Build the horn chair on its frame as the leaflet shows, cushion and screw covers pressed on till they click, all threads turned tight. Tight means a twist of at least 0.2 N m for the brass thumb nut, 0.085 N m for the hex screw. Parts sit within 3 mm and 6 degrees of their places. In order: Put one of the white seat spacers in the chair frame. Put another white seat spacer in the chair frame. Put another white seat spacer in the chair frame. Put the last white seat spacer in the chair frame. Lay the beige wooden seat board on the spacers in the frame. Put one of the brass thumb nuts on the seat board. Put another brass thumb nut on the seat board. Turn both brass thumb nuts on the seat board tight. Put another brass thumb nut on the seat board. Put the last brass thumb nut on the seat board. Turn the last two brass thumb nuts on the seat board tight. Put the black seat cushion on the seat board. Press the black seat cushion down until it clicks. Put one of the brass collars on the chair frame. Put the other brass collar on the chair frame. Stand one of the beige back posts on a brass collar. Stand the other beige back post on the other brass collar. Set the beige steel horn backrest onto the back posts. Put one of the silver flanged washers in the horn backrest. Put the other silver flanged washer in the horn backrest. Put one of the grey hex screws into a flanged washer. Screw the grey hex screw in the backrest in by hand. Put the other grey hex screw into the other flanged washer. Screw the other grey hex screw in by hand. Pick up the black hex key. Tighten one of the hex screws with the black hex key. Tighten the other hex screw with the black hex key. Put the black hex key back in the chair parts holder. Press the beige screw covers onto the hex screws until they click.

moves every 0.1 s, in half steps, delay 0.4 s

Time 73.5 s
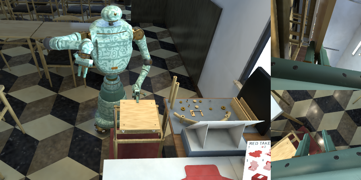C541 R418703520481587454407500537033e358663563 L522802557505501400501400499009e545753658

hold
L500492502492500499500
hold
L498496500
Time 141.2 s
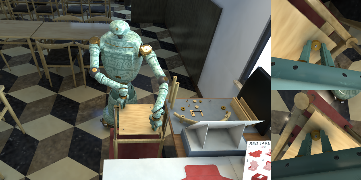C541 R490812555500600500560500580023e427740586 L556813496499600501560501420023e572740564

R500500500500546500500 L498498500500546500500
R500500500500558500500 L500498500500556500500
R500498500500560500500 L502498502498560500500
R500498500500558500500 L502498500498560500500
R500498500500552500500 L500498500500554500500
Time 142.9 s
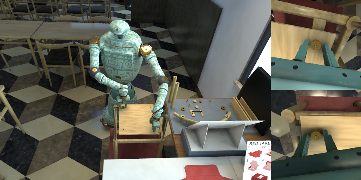C541 R490813555500600501596500529036e428739586 L556813496499600501502501400036e572741564

R425422513500470500500 L482422487499532482503
R403428516500462500500 L474420484495542477500
R396434519502462500500 L473424480494548475500e489468480
R394440520502464500500 L471426477493550477500
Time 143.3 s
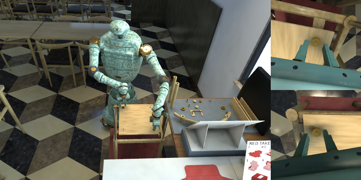C541 R488804555500600500595500532036e420733583 L556805495501600500499500400036e574737563

R390442520502466500500 L469426475493552479500
R388444520502468502500 L465424475491552482500
R388446520502470502500 L461422474490552484500
R388448520502472502500 L460420472490554486500
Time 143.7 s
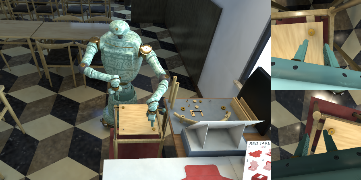C541 R467788559500600500583500556036e397725584 L550789491517598494467500406039e572730559

R388450520502474502500 L456420471489554490500
R386448521502476502500 L452416469487554492500
R386450521502478502500 L448412468487552492500
R386450519500482500500 L446410468489550494500
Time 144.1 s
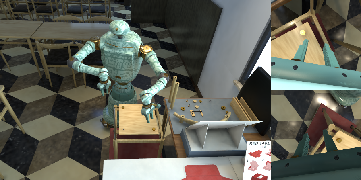C541 R444777563500600500568500573036e375717594 L542772485524595479433500426039e569725556

R386452521500484500500 L444410467490548497500
R386452521502484502500 L444408467490546497500
R384452521502484502500 L444408469492542499500
R384454519502488502500 L446410470494534499500
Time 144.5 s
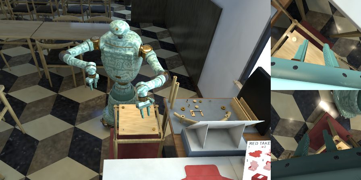C541 R419766567500600500554500584036e357711611 L531754478517591462409500458039e565720553

R390456520502490502500 L448416472494528499500
R409464517500492502500 L457430477494522501500
R433472512500494502500 L472450486496514501500
R465484507 L487474492498508500500
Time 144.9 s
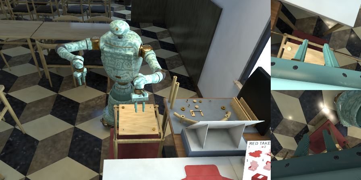C541 R395756572500600500544500590036e347707629 L519734471505588454400500490039e556711549

R490494502 L496492497
hold
hold
hold
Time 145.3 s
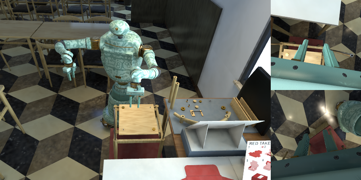C541 R378749575500600500539500592036e345705638 L511721467498587451400500505039e548704548

B499504503
B498511508
B498518513
B497525518
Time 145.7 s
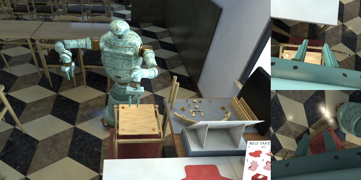C541 R377749575499600500539500592036e345705638 L511721466497587451400500505039e548704548

B495533523
B493540528
R504496503 B492544532
B491550536
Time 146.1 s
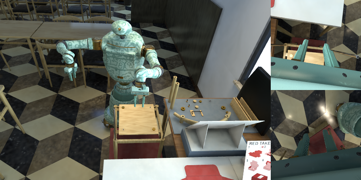C541 R388749570500600500536500593036e353705632 L525721466500587451400500502039e560704549

B491554539
B490556541
B489559543
B489560544
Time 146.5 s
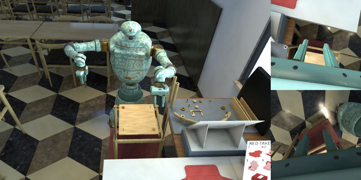C541 R416749560500600500527500596036e376705619 L563721470504587451400500492039e590704555

B490560544
B490559543
B490557541
B490554539
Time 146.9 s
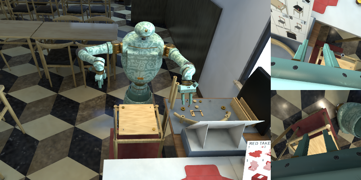C541 R455749550500600500514500599036e407705604 L612721480510587452402500479039e628704568

B491551536
B493546532
B494540529
B494534525
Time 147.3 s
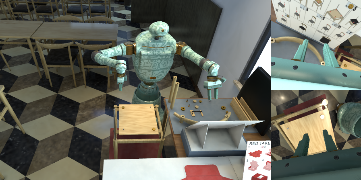C541 R495749546499600500502500600036e441705593 L659721496516587454406500467039e663704585

B495527519
B497519514
B499512509
hold
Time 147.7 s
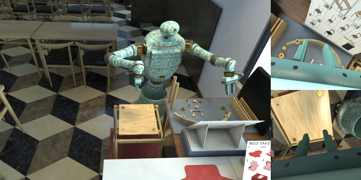C541 R523749546499600500493500600036e465705588 L692721511520587455409500459039e688704600

hold
hold
hold
hold
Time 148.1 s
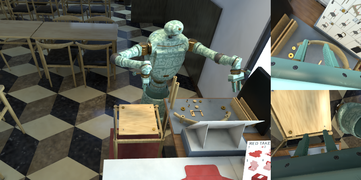C541 R532749546499600500490500599036e473705586 L702721516521587456410500456039e695704605

hold
hold
L509526518
L521556534
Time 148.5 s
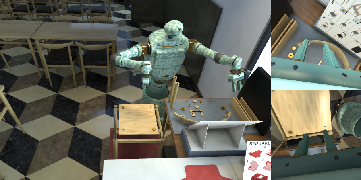C541 R532749546500600500490500599036e473705586 L701721516522587456410500456039e695704605

L534582545
L537594552
L538602554500502500500
L538604554
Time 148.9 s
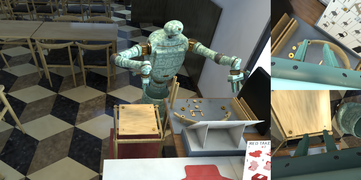C541 R532749546500600500490500600036e472705586 L703727519522587456410500456039e699709609

L534606554
L533606551500502500500
L531606547
L530608543500502502500
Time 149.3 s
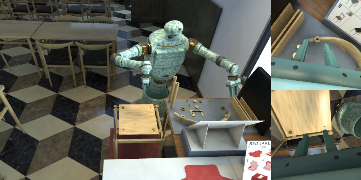C541 R532749546500600500490500600036e472705586 L711748530522587455410500457039e710723623

L527612538500504502500
L523608534
L515592522
L508568511
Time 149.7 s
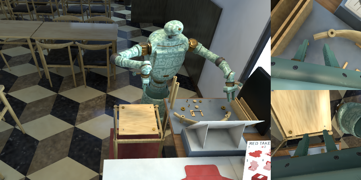C541 R532749546500600500490500600036e472705586 L718772540521587455409500458039e715732637

L501536504
hold
hold
hold
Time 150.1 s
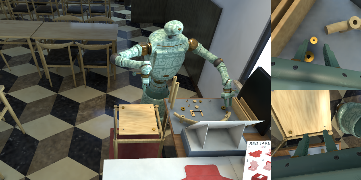C541 R532749546500600500490500600036e473705586 L722792545520587454409500459039e715738642

L506516487
L514532474
L514538474
L511534481
L505530491
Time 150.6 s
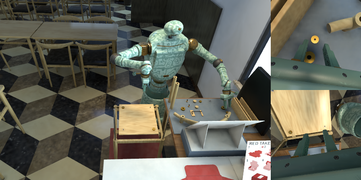C541 R532749546500600500490500599036e473705586 L722794545520587454409500459039e714739641

L503524496
L500514500
L500504502500500498461
hold
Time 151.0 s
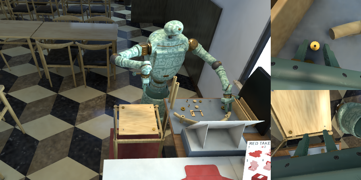C541 R532749546500600500490500599036e473705586 L725802540520587455409500459039e710743636

hold
hold
R501494504 L500498500
R512472516 L500494500
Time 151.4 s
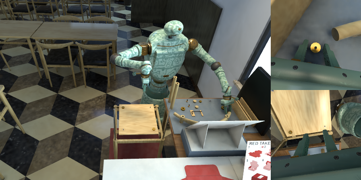C541 R532749546500600500490500600036e473705586 L725805540520587455409500459026e709743636

R527454532500494500500 L500488500
R549462550500466500500 L500484502
R565484564500436500500 L500484502
R576506570500420502500 L500482500
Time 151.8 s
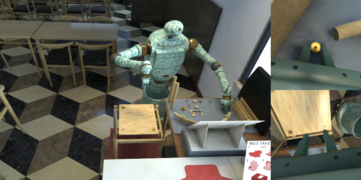C541 R532748547499600500490500600036e473704586 L725805540521587455409500459023e709743636

R583518569499416504503 L500478500
R587526566497416504500 L500476502
R590530564498416502500 L500474502
R596536561496416501500 L500472500
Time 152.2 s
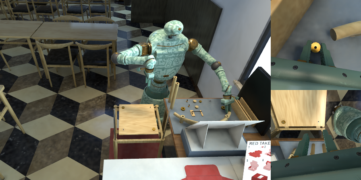C541 R544741558499600499459501591036e478702581 L725802540521587455409500459023e710742636

R603538558494418501500 L500470500
R607538552492422501500e624550456 L500470502
R610538547492426501500e628558469 L500470502500502500500
R613538541490428499500e628560485 L498470502
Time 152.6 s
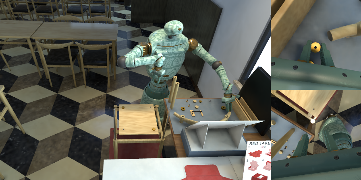C541 R562748572498600496413500549039e495706569 L725797540521587454409500459023e712740637

R616536536488432496500e621562500 L498468500
R617536528485438494500e613570513 L498468502
R620534520483444491500e605578526 L498468502500502502500
R624532512483450489500e595584541 L496470501500504500500
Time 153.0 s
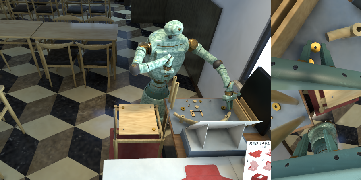C541 R586756582500599489400500493039e523717562 L725790540520587454408500460023e713738638

R622532506484454487500e587590555 L494470501500504500500
R623532500482460485500e579598568 L491474503500506500500
R624530494482466483500e573596582 L490482502500508500500
R621530486483472481500e561574580 L488496502500508500500
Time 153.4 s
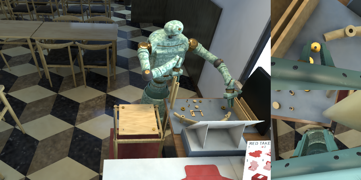C541 R612763587511598482413500450039e546732567 L724784540519587454408500461023e714735638

R621534478481478479500 L485510504500508500500
R616540469481484479500 L489518504
R608548466481488479500 L494516501500502500500
R594562464485492482500 L494514501500502500500
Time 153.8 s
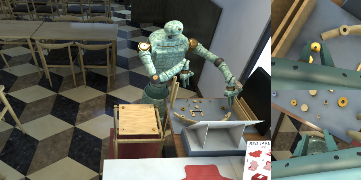C541 R638770586526594476431501428039e563749582 L722779541517587453406500465023e715734639

R576574467488496484500 L494512501500502500500
R550574475 L496508501
R527560484 L498506502
R509536491 L498502502
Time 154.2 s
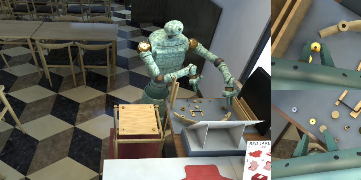C541 R663780580540586469439500420039e572750589 L720783541516587453405500469023e715735639

hold
hold
hold
hold
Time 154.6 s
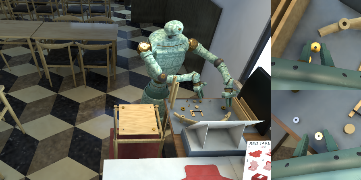C541 R673794575545583466440500420039e576750592 L720785541516587453405500469023e715736640

hold
hold
hold
L502498502
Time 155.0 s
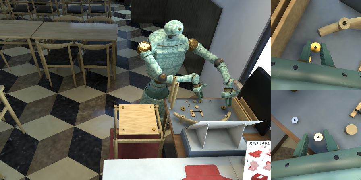C541 R673794575545583466440500420039e575750592 L720785541516587453405500469023e715736639

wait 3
R500518498 L498498500
R501538496
R500540498
R500532500
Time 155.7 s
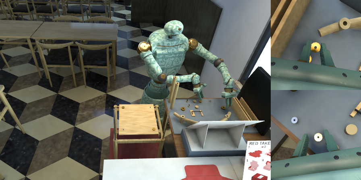C541 R673795575545583466440500420039e575750592 L720785541516587453405500469023e715736640

R500518502
hold
hold
R498498500500500500461
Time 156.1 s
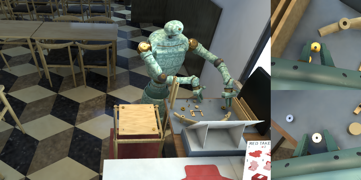C541 R673802574545583466440500420039e576752594 L720785541516587453405500469023e715736640

hold
hold
hold
R500494502 L500496502
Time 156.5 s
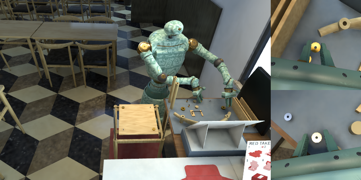C541 R673803574545583466440500420038e576752594 L720785541516587453405500469023e715736640

R500472502 L497478506
R494450501 L492456513500498500500
R464438499500508500500 L482438526500496500500
R432440498500516500500 L472430538500494500500
R410456497500520500500 L465428547500494500500
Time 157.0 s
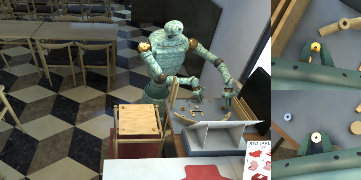C541 R673802574545583466440500420025e576752593 L720784541516587453405500469023e715735640

R397476497500522500500 L462430551500494500500
R393490498500522502500 L464436553502494502500
R397496499500518502500 L464444551
R415500497500512502500 L469456542502498500500
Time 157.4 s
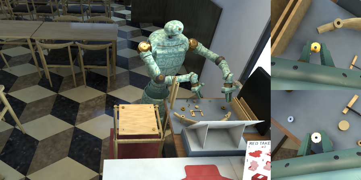C541 R663790574543582463435501424025e565755588 L715771548517586453406500466023e719730645

R439502499500508502500 L479470531
R470502500 L489484517
R490500500
hold
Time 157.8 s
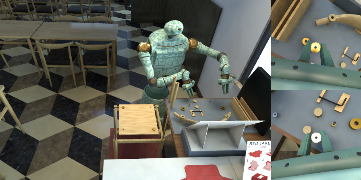C541 R641787574538582457425500434025e550762587 L708758558519586453407500463023e722723651

hold
B499500501
B493496505
B482489511
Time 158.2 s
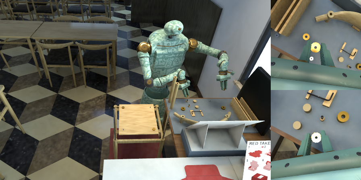C541 R635787574536582456423500436025e547763587 L706755561519587454407500462023e723722652

B471481519
B462475525
B455471529
B453469530
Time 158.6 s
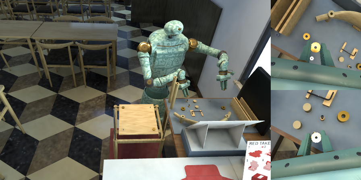C541 R635788576536583457424500435025e545763590 L706756564519587454408500461023e720722657

B456471529
B462475525
B471481519
B483489511
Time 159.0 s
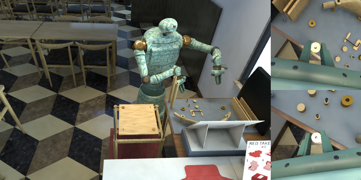C541 R627788594540582460429500429025e536763601 L698755588523587456411500454023e705722683

hold
hold
hold
hold
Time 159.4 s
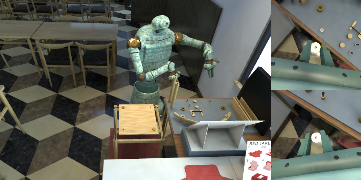C541 R619787609543582462434500425025e529763609 L690755608526586457414500449023e693722700

hold
hold
hold
hold
